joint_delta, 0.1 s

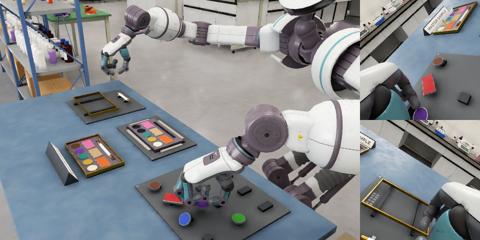R joints 117 49 -66 95 70 -73 24, 871 -234 103, 1 1 -100, 95 32 2, 4, tips 24 41 133, 27 75 135, 8 54 93. L joints -21 90 59 110 82 -55 15, 679 533 24, 1 0 -100, -99 14 -1, 10, tips 25 -35 134, 26 -78 136, 8 -54 83. Torso joints 277. Camera 834 1114 554, -15 -88 -45, -98 17 0

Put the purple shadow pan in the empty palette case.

R500500500499500500499501t500500500i500500500m500501500 L506531495521481495558490t501485494i502513493m500500497
